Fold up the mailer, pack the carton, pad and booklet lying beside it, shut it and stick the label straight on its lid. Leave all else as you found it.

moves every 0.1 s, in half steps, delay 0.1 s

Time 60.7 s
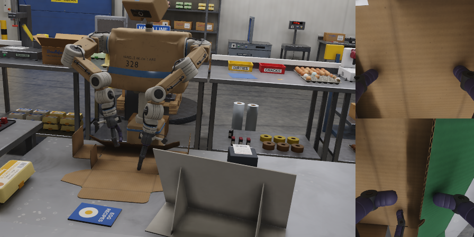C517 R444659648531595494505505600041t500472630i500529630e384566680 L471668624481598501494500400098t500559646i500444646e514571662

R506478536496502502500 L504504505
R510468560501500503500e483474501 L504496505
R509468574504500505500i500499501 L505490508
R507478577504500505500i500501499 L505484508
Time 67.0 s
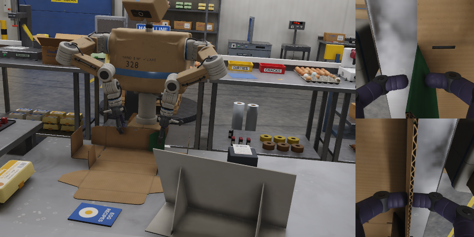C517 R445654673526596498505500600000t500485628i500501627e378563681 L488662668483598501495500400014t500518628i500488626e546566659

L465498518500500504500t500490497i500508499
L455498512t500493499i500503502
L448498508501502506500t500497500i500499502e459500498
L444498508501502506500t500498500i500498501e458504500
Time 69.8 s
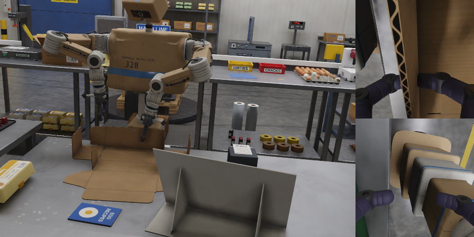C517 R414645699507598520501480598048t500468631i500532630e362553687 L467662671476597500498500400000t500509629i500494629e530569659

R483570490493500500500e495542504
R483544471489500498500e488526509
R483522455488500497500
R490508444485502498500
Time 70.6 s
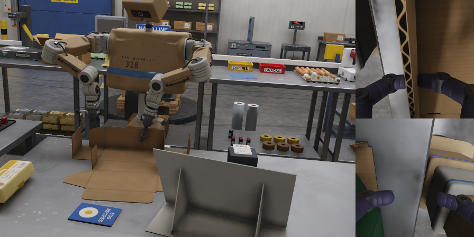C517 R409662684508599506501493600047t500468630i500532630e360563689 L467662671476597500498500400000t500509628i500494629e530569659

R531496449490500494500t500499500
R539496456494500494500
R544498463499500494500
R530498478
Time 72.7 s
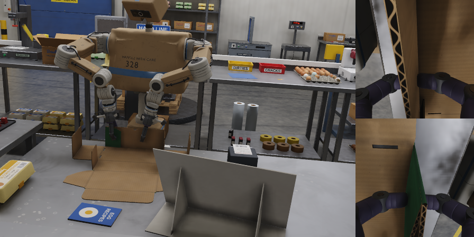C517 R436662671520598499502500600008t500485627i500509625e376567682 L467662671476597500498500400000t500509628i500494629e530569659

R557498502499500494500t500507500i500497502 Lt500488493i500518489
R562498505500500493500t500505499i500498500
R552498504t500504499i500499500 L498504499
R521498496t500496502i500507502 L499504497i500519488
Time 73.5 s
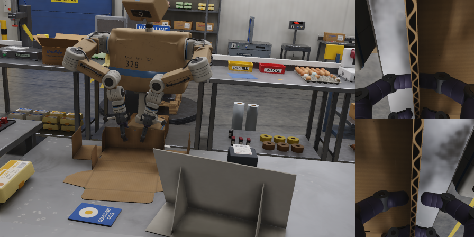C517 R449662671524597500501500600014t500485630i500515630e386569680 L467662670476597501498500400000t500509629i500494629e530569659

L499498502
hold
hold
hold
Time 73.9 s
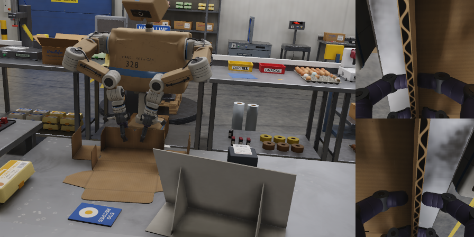C517 R449662670524597500501500600015t500484630i500515630e385569680 L467662670476597501498500400000t500509629i500494630e530568659

hold
R501492503t500498500i500502500 L501494503t500489493i500517489
R501488503t500487501i500514500 L501488503t500495497i500508496
R499486502t500481505i500525512 L501482503t500501500i500500499
R499482502t500477513i500525515 L501476503t500503500i500497500
R501468503t500480514 L501446503t500505500i500495500
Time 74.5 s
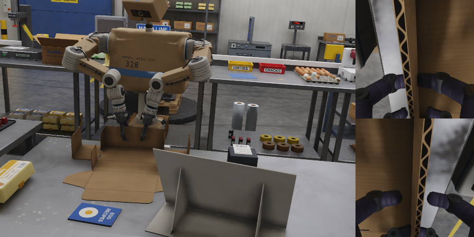C517 R449660670524597499502500600037t500473632i500527634e385567680 L467660670476597501498500400000t500509630i500494630e530567659

R501450503i500511506 L503418499500496500500t500512500i500485500
R500430500 L515418476499480502500t500512500i500482499
R502422492 L528438454500458504500i500488500
R512432461 L540464431500438507500t500503500
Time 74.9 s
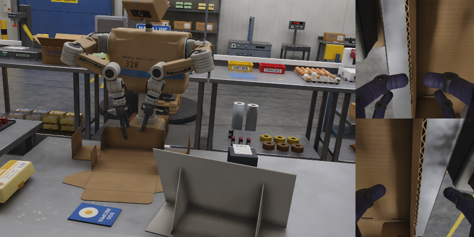C517 R449650670524597499502500600077t500454646i500547646e384561680 L468647668475597498504500400022t500520630i500482630e534558658

R522456429501500498500 L546486421499428509500i500500501e556492504
R526480412t500498500 L551496414498422508500e548500506
R524502419499500497500 L552496412498420508500e544506506
R520534449 L551496414498420508500e532506505
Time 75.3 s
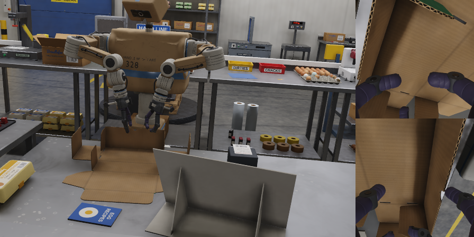C517 R453641657525597500502499600079t500453646i500548647e389555679 L478642651474595485552501415030t500523630i500477631e546556658

R513562482 L547496416496422507500
R507576497498500499500 L547496412495420509500
R506574501 L545500412496422510500
R508564502 L537518417499434506500
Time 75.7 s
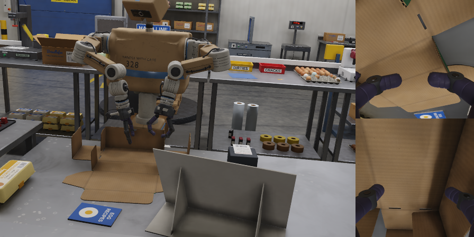C517 R456650650526597500501499600080t500452646i500548647e397562679 L487642634480594471588504452030t500523630i500477631e551557659

R506556501 L526538424497448505500
R503542502 L508554444496472502500
R502534504 L496562460
R502528504 L491560473
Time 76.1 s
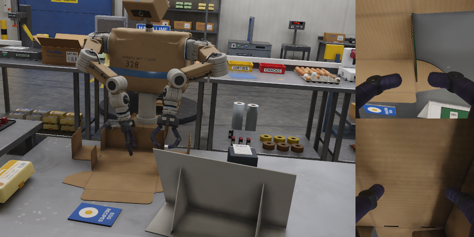C517 R458665650526597500501499600080t500452646i500548647e402570680 L495650615491593463600508496030t500523630i500477631e548563659

R501526503 L490550482
R500518504 L491528492
hold
R500516504
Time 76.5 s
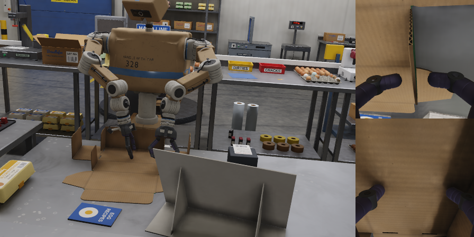C517 R459668650526596500501500600080t500452646i500549646e404573681 L494660610491592463600508496030t500523630i500477631e543570659

L499500502
Ri500498502 Lt500495500i500505500
Rt500498501
Ri500497502 L499496502i500505500
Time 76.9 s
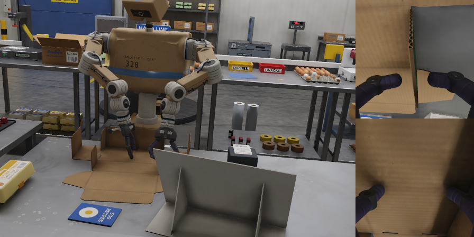C517 R459668649526597500501500600080t500453645i500550645e404573681 L494661610491592463600508496028t500522630i500478631e543570659

Lt500497500i500505500
Rt500497501i500496502 Li500505500
Lt500498500i500505500
Lt500497500i500505500
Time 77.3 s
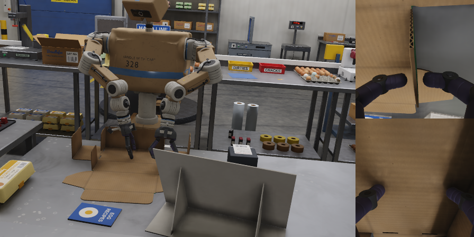C517 R459668650526597500501500600080t500453646i500549646e404573681 L494661610491592463600508496016t500517630i500484631e543570659

Rt500497501 Lt500496500i500505500
Ri500496503 Lt500496500i500505500
Rt500496501 Lt500496500i500505500
Rt500496500i500495502 Lt500496500i500505500
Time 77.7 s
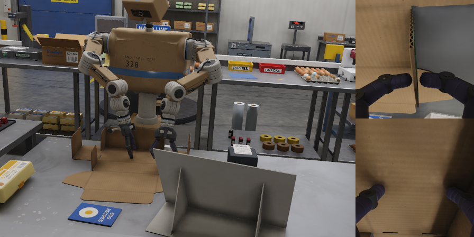C517 R459667650526597500501500600080t500453646i500549646e404573681 L494660610491592463600508496007t500513630i500490631e543570659

Rt500497500i500496501 Lt500496500i500505500
Rt500503500i500493500 L501496503501500498500t500496500
Rt500508500i500487500 L498488508501496491500t500497497i500507495
R500518504t500509500i500485500 L493478515499494486500t500492493i500515488e459480494
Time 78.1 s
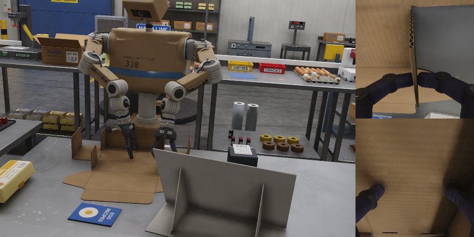C517 R459667650526597500501499600080t500452646i500549646e404573681 L494660610491592463600508496000t500510631i500494632e542570659

Rt500507500i500487500 L493470526498496487500t500488490i500521483
Rt500504500i500489500 L499468537i500519485
Rt500503500i500492501 L503472544t500487492i500520485
Rt500501500i500493501 L504476551t500487491
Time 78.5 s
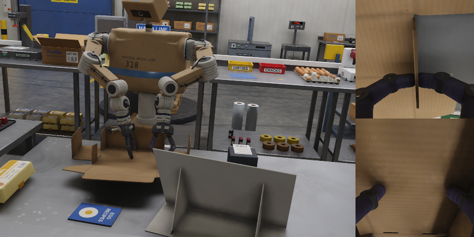C517 R459668649526596500501500600080t500454646i500550646e404573680 L493656615499593462600500498000t500509630i500495630e539567658

Ri500494501 L503484556i500521484
Rt500499501i500495502 L499494558
L499502558
Rt500498501 L500510557
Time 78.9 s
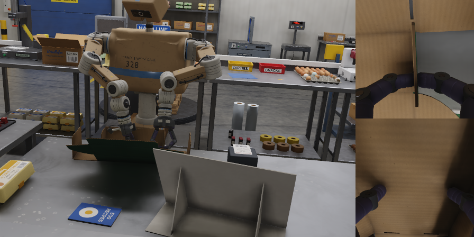C517 R459668650526596500501500600079t500454645i500550645e404573681 L493653625499592461600500499000t500509630i500495631e542565658

Ri500496501 L501518552
L501522548
Ri500497501 L501524540
L499526532e491506499
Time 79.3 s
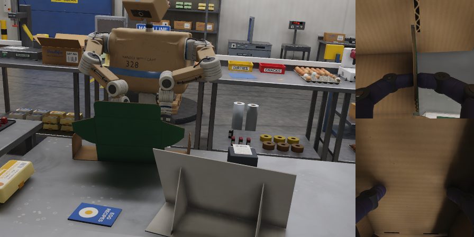C517 R459668650526596500501500600079t500454646i500550646e404573681 L494654634499592461600500499000t500509629i500494631e542568659

L500524526e489498498
L500520519e489496498
L500514512
hold
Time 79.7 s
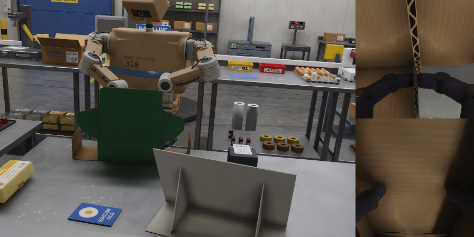C517 R459668650526596500501500600079t500454646i500550645e404573681 L494657640499592461600500499000t500509629i500494631e540567659

hold
hold
R497490505t500506500i500487501 Lt500488493
R495458504t500515499i500474499
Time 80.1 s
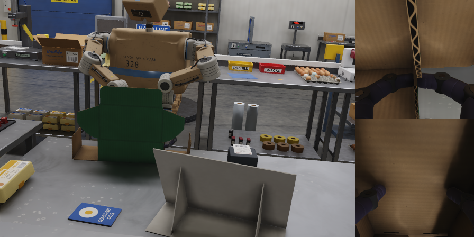C517 R459668650526596500501500600079t500454646i500549646e404573681 L494658640499592462600500499000t500509628i500494631e539567659

R491416504502504501500t500524496i500464493
R479390504503510502500t500523495i500467491
R466384505504516500500t500491497i500512495e453420492
R453388504507526500500t500486495i500520495e442428499
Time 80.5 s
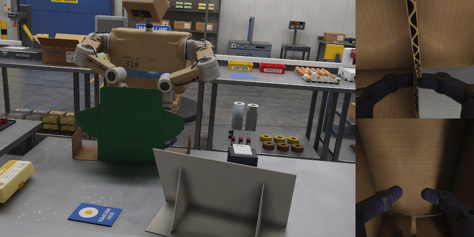C517 R456650650525597499506499600018t500478642i500513640e398564679 L494658640499592462600500499000t500509629i500495631e539567659

R429426505515544498500t500487494
R404462504522562495500
R393484502523568493500t500505501i500494499
R419494502518552494500t500500499i500501500
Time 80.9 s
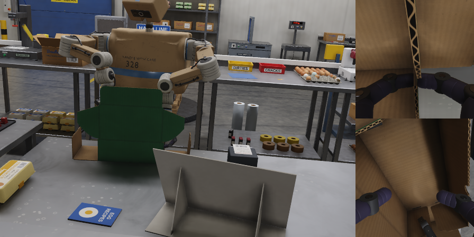C517 R439637650528596500541488590055t500463636i500535636e381555680 L494658640499592462600500498000t500509629i500495631e539567659

R464498501t500502502i500494498
R493498503t500496501i500505500 Lt500488494i500522483
Rt500499498i500504500
Rt500499497
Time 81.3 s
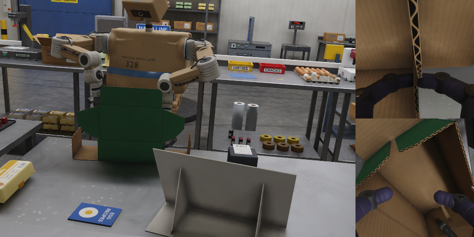C517 R432637650530595501555482582052t500464639i500533636e371556683 L494658640499592462600500499000t500509629i500495631e540567659

L501498503500500500500
hold
L501500503
hold
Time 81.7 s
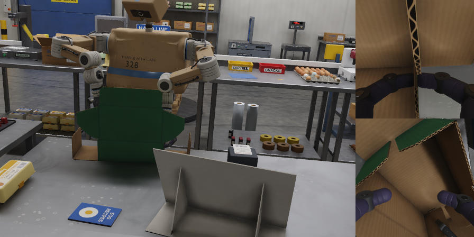C517 R432637650530596501555482582056t500464636i500536636e371556683 L494658640499592461600501499000t500509629i500495631e540567659

hold
R441496504512540496500 L500508504503500499500
R383496503523578493500 L499512506
R366498504526586492500 L497512505
R381498502524576491500
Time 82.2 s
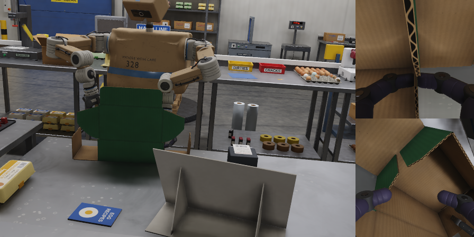C517 R420636650532595500574475562056t500464636i500536636e361558688 L494658641499592462600501499000t500509629i500495631e540567659

R387504501523568489500
R384510502521560485500
R383524503517542480500
R385538504513524475500 Li500522482
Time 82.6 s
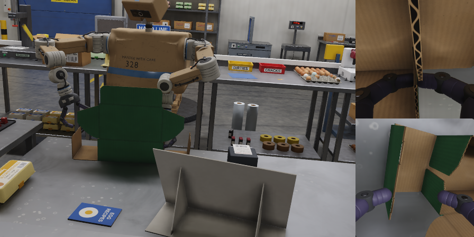C517 R395638650540592498591460513056t500464636i500536636e346561699 L493658641499592462600501499000t500509629i500495631e539568659

R405556502509508470500
R426574502504502470500e543536465
R465584500500502477500e553550460 L503506499503502499500
R496580500497500486500e555562468
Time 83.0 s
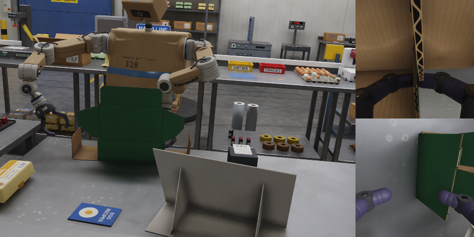C517 R374650650559581500581441499056t500464636i500536636e346568700 L493658641499592462600500499000t500509629i500495631e540568659

R509550501497500493500e538546484 L503506502
L503506502501500498500
hold
hold
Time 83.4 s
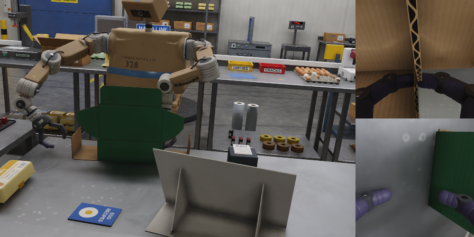C517 R373661650565576500576435500056t500464636i500536636e354576696 L493658641499593462600500498000t500509629i500495631e540568659

hold
R505496503
R521502504501500498500
R551512505501502491500
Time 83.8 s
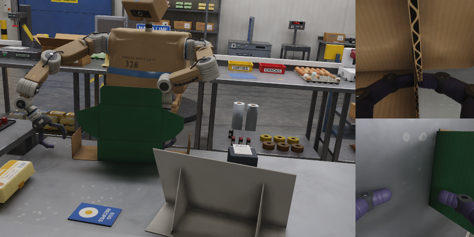C517 R374661650564577499577436500056t500464636i500536636e353576696 L493658641499593462600500498000t500509629i500495631e539568659

R574514506501502487500
R578506503499502486500
R574500501498500487500
R566498500499500490500
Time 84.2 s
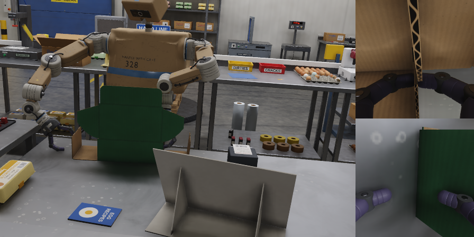C517 R387664650570571499571430499055t500464635i500536636e354581697 L493658641499593462600500498000t500509629i500495631e539568659

R559500503500500493500
R546500505
R535500505t500498500
R528498503i500501500
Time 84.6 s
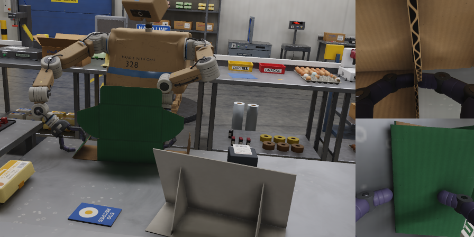C517 R397663650573568499568427499054t500465635i500535636e354583699 L493658641499593462600500498000t500509629i500495631e539568659

R522490502t500498501 Lt500488494i500522481
R520480503
R517466503
R518456504t500504500
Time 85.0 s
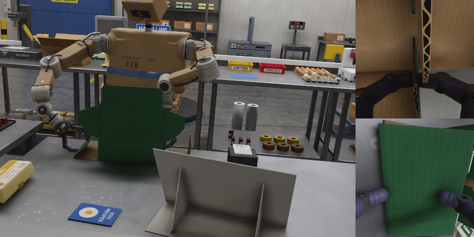C517 R401662650573568499568427498060t500459636i500536636e352583700 L494659640500593462600500499000t500509629i500495631e539568659

R524450503t500506499
R531446503t500507499
R539444501t500508499
R548446502
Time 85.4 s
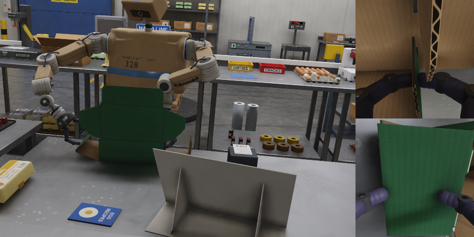C517 R404652650573568498568427498059t500460635i500536636e348580702 L494658640500593462600500499000t500510629i500495631e540567659

R558448501t500506500
R561456500t500503501
R563464501
R561470500t500499502
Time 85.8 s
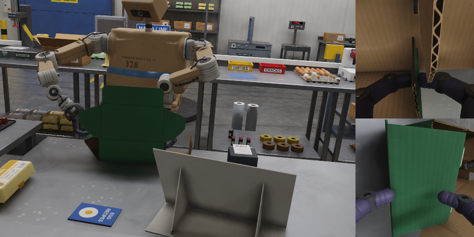C517 R414642650573568499568427499052t500468634i500536636e347578702 L494659640500593462600500499000t500510629i500495631e540568659

R554478500t500498501
R539486501t500498501
R524492503t500498500
hold
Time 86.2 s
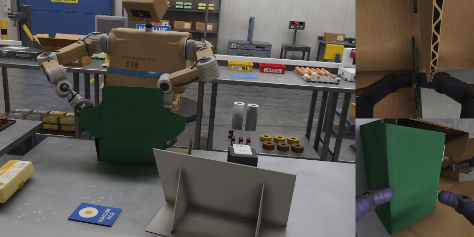C517 R425638650574568499568426499054t500465636i500536636e350578699 L494659640500593462600500499000t500510629i500495631e539568659

R486502503t500499500
R453510504
R427524504
R421538506
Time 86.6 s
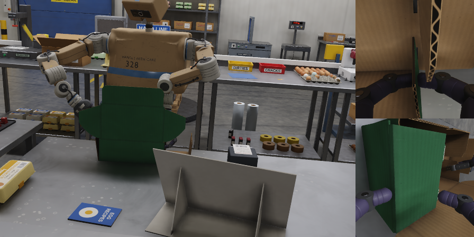C517 R421638650574567499567426499056t500464636i500536636e349578701 L494659640500593462600500499000t500510629i500495631e539568659

R424550505
R434558504
R432552503501500498500
R424536505500500496500
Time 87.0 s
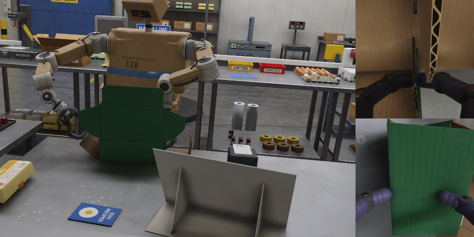C517 R405649650574567499567426499056t500464636i500536636e347579702 L494659640500593462600500499000t500510629i500495631e539568659

R424528505499500494500
R432538503499502497500e538506469
R452534501e537512474
R478514501499500502500
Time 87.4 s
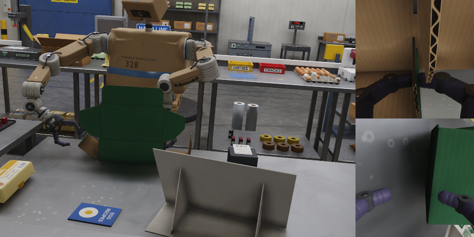C517 R389658650577564499564423498056t500464636i500536636e353580698 L494659640500593462600500499000t500509629i500495631e539568659

Li500523480
hold
hold
hold
R504496505
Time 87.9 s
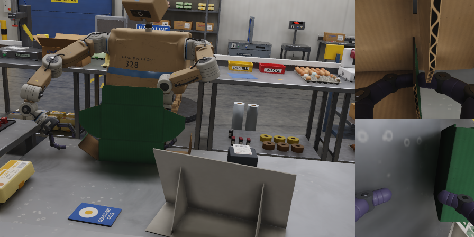C517 R386660650577564499564423499056t500464636i500536636e355581696 L494659640500593462600500499000t500510629i500495631e539568659

hold
R504496505
hold
hold
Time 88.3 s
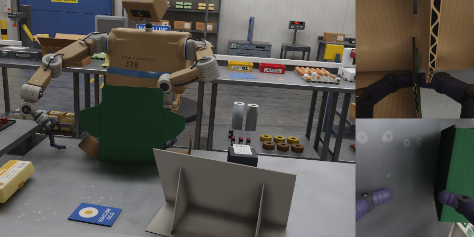C517 R386660650577564499564423499056t500464636i500536636e355581697 L494659640500593462600500499000t500510629i500495631e539568659

L500498500
L499494497
L499496497
hold
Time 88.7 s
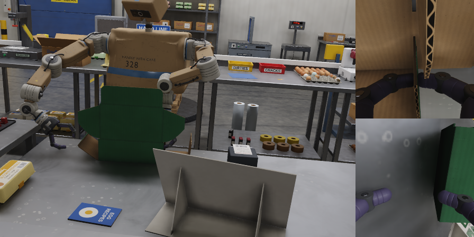C517 R386660650577564499564423499056t500464636i500536636e355581697 L494658640500593462600500499000t500510630i500495631e539567659

R504494505
hold
hold
R530500504500500493500t500498503i500506508
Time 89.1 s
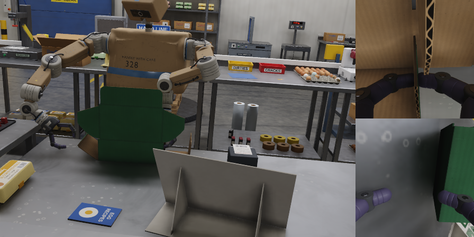C517 R386660650577564499564423499056t500464636i500536636e354581697 L493658640500593463600500498000t500510630i500495631e539567659

R559502508501500484500t500495507
R570500508501502484500
R566494503498502487500
R563486501498500487500
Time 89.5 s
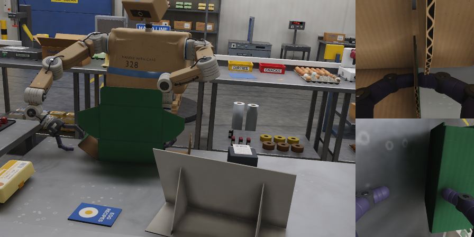C517 R395660651582558498558418498067t500459642i500542643e355584698 L493658639500593463600500498000t500510630i500495631e540567659

R559476499500500488500i500498501
R552462499i500496501
R540448499500500500500t500499500i500497501
R538444500499500509500t500499501
